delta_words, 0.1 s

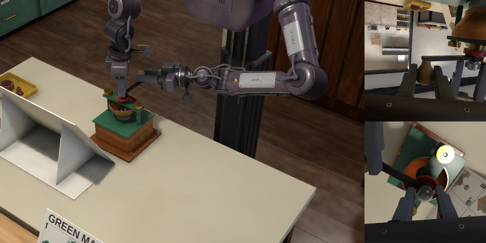R -159 998 1370, 0 100 0, 1 0 -100, 32. L -103 994 1446, -97 12 21, -21 0 -98, 25. Base. Camera 1200, 2 63 77, 100 -3 0

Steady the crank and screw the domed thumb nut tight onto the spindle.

R right 0 close 16 L right 0 close 9 B500500500
